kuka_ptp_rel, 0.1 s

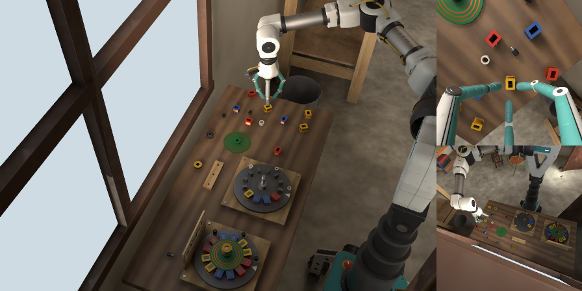R joints 98 48 -111 76 -84 80 -84, 593 -309 65, -6 -7 -100, 36 -93 5, 32, tips 0 -22 199, 19 11 200, -19 11 199. Torso joints 356. Base. Camera 148 951 1386, 30 -56 -77, -89 -46 0

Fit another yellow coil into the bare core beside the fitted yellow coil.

PTP_REL {A1 -0.12, A2 -0.08, A3 0.02, A4 -0.09, A5 -0.03, A6 -0.08, A7 0.00}
GRIP(32.0)
